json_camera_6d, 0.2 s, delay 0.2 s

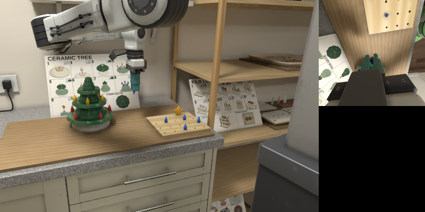R -100 -77 1050, -2 94 34, 40 32 -86, 12. Base. Camera 450, 2 -94 -34
{"arm": {"position": [-0.100, -0.077, 1.050], "rotation": [0.915, -0.120, 0.385, 0.403, 0.319, -0.858], "gripper": 0.012}, "base": [0.000, 0.000, 0.000]}

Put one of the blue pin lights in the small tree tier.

{"arm": {"position": [-0.191, -0.106, 1.028], "rotation": [0.905, -0.127, 0.406, 0.425, 0.312, -0.850], "gripper": 0.009}, "base": [0.000, 0.000, 0.000]}
